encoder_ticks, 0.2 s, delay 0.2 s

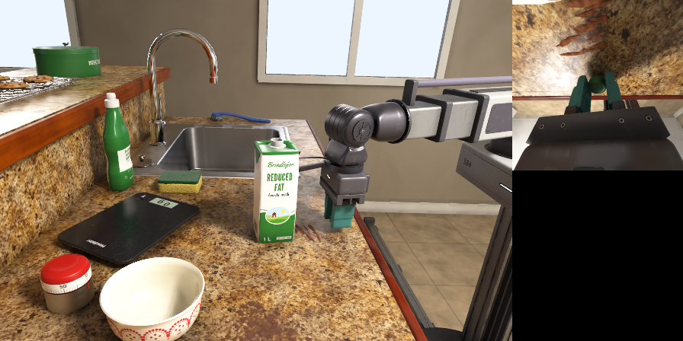R joints -23 67 65 0 -90 14, 538 212 937, 0 0 -100, 16 -99 0, 26. Torso joints 650. Camera 704 834 1278, -1 -93 -37, -100 0 2
1781,67,65,2048,1025,2208,26,650

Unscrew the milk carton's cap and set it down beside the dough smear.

1781,67,65,2048,1025,2208,0,637
